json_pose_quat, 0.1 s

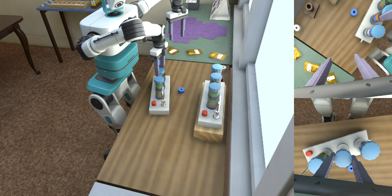R 310 32 170, -1 -1 -100, 8 100 -1, 54. L 320 286 273, 0 0 -100, -57 -82 0, 74. Base. Camera 795 -985 946, -38 65 -66, 89 45 -7
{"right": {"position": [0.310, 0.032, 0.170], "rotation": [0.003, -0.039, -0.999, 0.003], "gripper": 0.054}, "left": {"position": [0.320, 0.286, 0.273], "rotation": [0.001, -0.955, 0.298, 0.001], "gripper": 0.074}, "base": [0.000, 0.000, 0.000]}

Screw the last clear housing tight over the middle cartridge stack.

{"right": {"position": [0.311, 0.031, 0.170], "rotation": [0.001, -0.263, -0.965, -0.001], "gripper": 0.044}}
